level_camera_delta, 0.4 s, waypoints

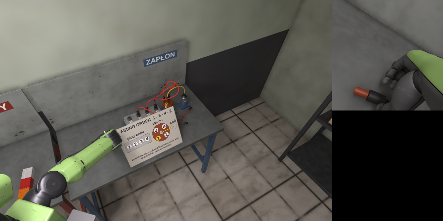R -444 1305 836, -7 100 -1, -41 -2 91, 36, tips 15 21 124, 24 72 125, 6 72 125, -10 40 66. Base. Camera 1348, -1 75 67, 100 1 0

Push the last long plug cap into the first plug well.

R499526500502506507501t500499500i500500500m500500500r500500500
